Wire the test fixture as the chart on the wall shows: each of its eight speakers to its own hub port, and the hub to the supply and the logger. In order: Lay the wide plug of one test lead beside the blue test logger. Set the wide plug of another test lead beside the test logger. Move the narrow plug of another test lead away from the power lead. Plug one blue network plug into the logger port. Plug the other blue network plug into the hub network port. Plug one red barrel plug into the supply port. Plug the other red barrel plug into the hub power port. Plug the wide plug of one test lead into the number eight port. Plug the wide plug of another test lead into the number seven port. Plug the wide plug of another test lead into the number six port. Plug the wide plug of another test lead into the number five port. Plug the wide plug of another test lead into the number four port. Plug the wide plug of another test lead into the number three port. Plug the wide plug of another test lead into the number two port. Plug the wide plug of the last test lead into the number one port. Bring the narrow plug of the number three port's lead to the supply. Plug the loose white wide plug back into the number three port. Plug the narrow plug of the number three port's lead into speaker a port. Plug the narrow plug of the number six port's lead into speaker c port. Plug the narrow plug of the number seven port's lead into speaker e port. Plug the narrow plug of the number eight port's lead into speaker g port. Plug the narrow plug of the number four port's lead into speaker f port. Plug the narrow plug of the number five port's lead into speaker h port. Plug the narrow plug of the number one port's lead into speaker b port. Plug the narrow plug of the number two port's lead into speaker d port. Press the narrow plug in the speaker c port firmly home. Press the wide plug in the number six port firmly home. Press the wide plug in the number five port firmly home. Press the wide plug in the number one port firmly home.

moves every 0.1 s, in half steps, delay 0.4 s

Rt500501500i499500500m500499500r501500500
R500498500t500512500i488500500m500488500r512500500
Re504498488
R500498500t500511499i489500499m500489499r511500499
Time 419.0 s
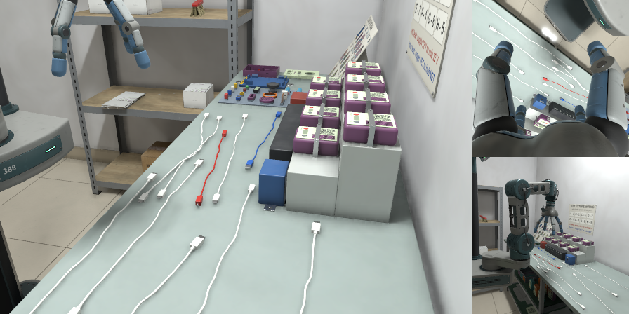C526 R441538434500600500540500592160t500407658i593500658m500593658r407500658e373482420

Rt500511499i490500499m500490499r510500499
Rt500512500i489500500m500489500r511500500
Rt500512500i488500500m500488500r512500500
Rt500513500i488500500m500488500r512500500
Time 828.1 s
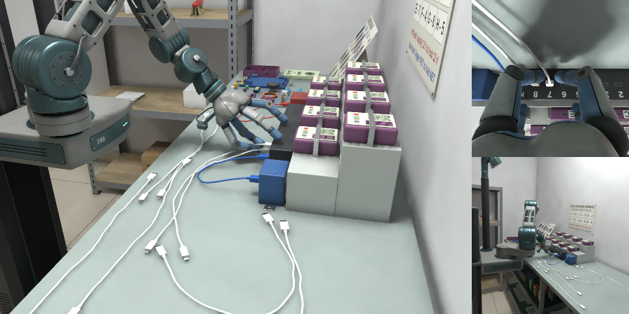C526 R518606495569570483565450557089t500474657i525500657m500583657r413500658e442501488

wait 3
R498494499
R496488500
R496478500503500508500
R499470502503500515500
R505468498508500529500
R510466498510502541500
R515466497512500547500
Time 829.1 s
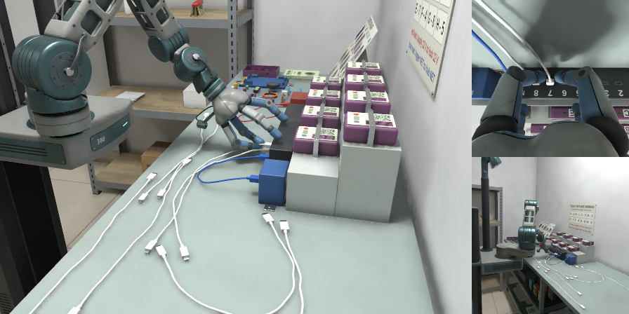C526 R517605495569571483565450557088t500475657i524500657m500583657r413500658e441499486

R514468498510498546500
R513476497509500536500
R510484498506500523500
R504494500504500513500
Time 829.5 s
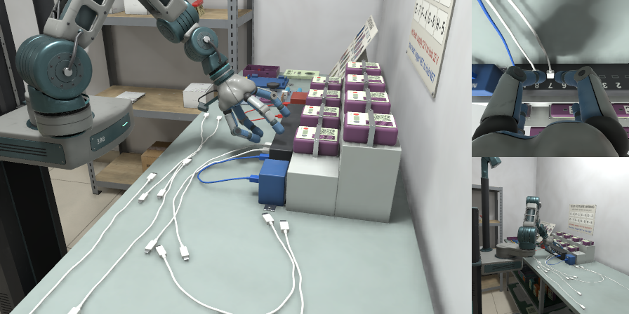C526 R518598495550585487576463554088t500475657i524500657m500583657r413500658e442493476

R501498498
hold
hold
R499500484499498497500t500505500i495500500m500495500r504500499
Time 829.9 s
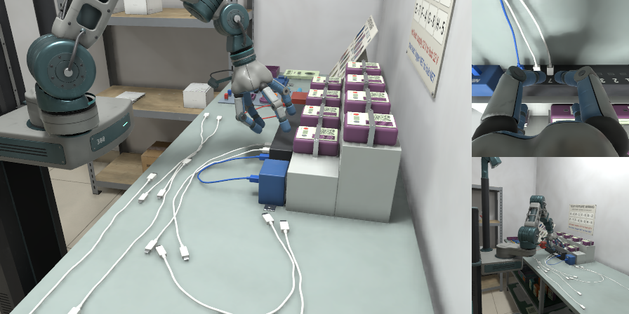C526 R520594494530595492582478553088t500475657i524500657m500583657r413500658e447493473

R496498464499494497500
R485498436499488497500t500505500i495500500m500495500r504500500
R477496417500482496500t500505500i495500500m500495500r505500500
R466498404500474496500t500505500i495500500m500495500r505500500
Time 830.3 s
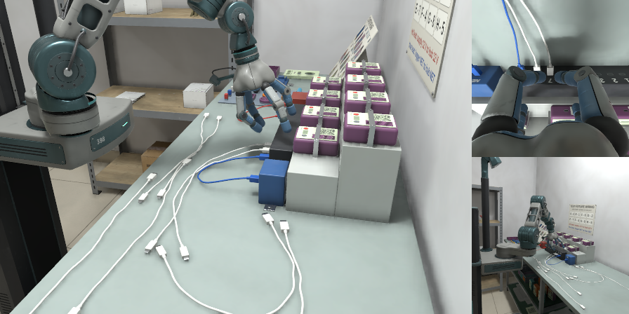C526 R520594494529596493582479553088t500476657i524500657m500583657r413500658e447492472

R457498399501470494500t500505500i495500500m500495500r505500500
R451500398499466493500t500505500i495500500m500495500r505500500e430492435
R448500399499466493500t500505500i495500500m500495500r505500500
R448500399502464492500t500505500i495500500m500495500r505500500
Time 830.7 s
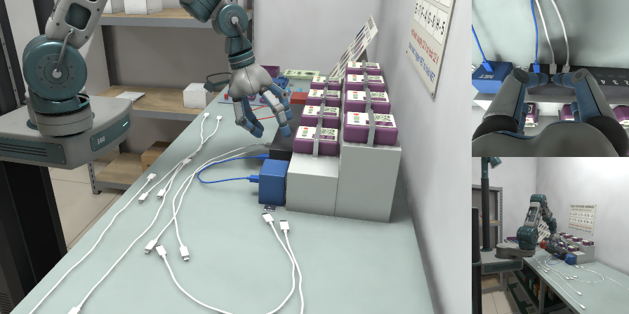C526 R517594482531595495577478559076t500482657i518500658m500577657r418500658e442490465

R451500398502464492500t500505500i494500500m500495500r505500500
R451500398502464492500t500506499i494500499m500495500r505500500
R455500403504466493500t500505499i494500499m500495500r505500500
R478500412504466493500m500495500r505500500
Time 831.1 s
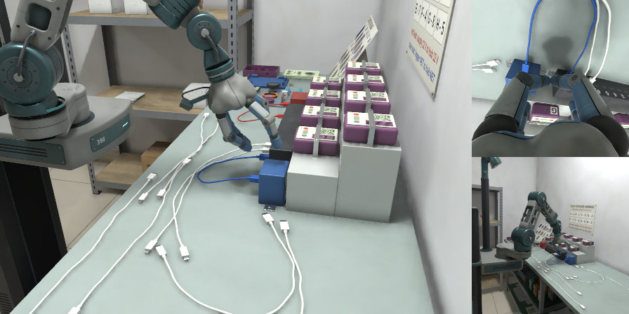C526 R506593458537593504557474578063t500489658i512500658m500570657r425500657e424487449

R507502425503464495500m500495500r505500500
R545502442503464495500m500495500r505500500
R575506460505466494500t500504498i495500497m500495500r505500500
R576522474505468494500m500495500r505500500
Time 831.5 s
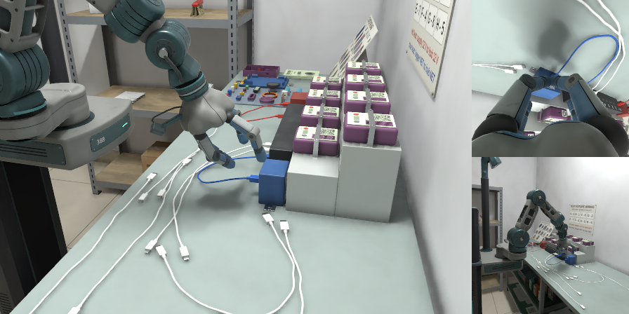C526 R497593438540590516533470589055t500490659i511500660m500564657r431500657e417489438

R561536482503474495500t500503498m500495500r505500500
R536538491502482496500i496500498m500495500r505500500
R515532497502490496500m500495500r505500500
R503520499m500495500r505500500
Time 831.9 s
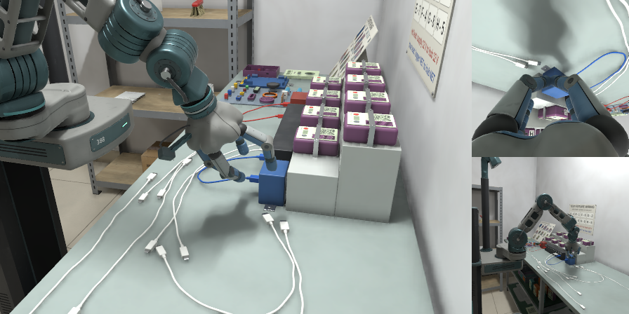C526 R507594427538588529507466594049t500490659i511500660m500559657r437500657e431498426

Rm500495500r505500500
R499500502500500500500m500495500r505500500
Rt500503498m500495500r505500500
Rt500502498i497500498m500495500r505500500
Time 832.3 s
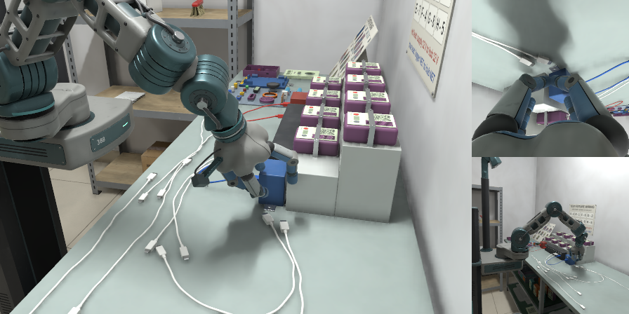C526 R514602425536586535495464593044t500490659i511500660m500553657r443500657e438504422

Rm500495500r505500500
Rm500495500r505500500
R501502498m500495500r505500500
Rm500499500r505500500
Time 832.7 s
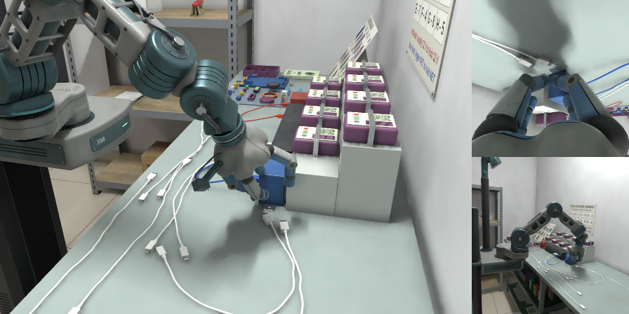C526 R514602425536586536494464593042t500490659i511500660m500551658r448500657e438504422

Rr505500500
Rt500502499r505500500
Rr505500500
Rt500499499m500499500r505500500
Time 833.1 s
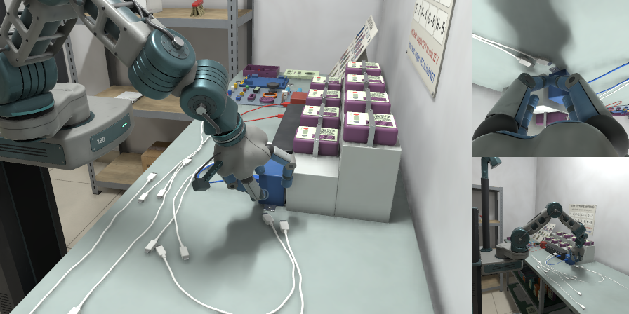C526 R514602425536586536494464593041t500490658i511500659m500550658r453500658e438504422

Ri500500499r505500500
Rt500499499r505500500
Rt500498500i500500499r505500500
Rt500498500i500500499r505500500
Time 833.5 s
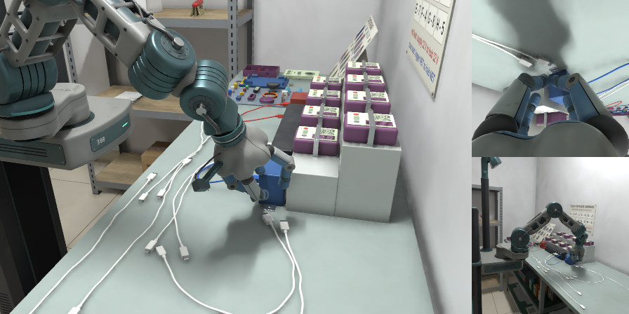C526 R514602425536586536494464593042t500489658i511500659m500551658r460500658e438504422

Rt500498500r505500500
Rr505500500
Rt500499500r505500500
Rt500499500r505500500
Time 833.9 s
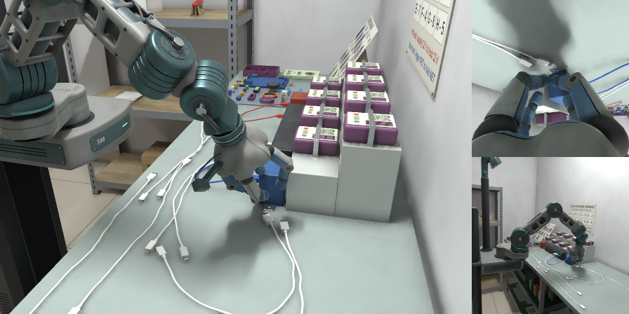C526 R514602425536586536494464593044t500487658i512500658m500551658r465500658e438504422

Rr505500500
Rr505500500
Rr505500500
Rr505500500
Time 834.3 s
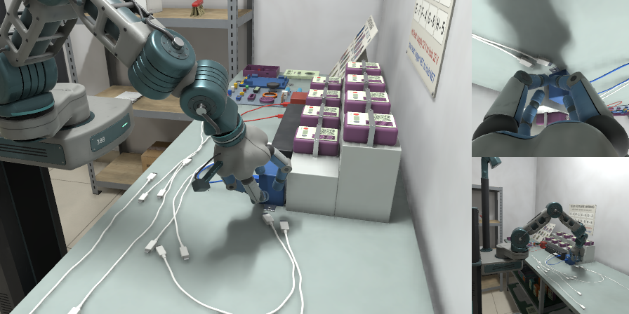C526 R514602425536586536494464593046t500485658i512500658m500551658r471500657e438504422

Ri499500500r505500500
Rr505500500
Rr505500500
Rr505500500
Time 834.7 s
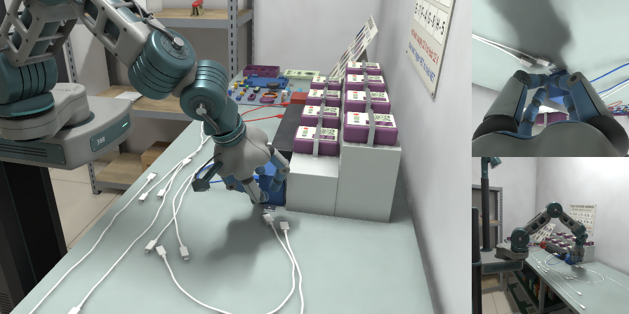C526 R514602425536586536494464593047t500485658i512500658m500551658r477500658e438504422

Rr505500500
Rr505500500
Rr505500500
Rr505500500
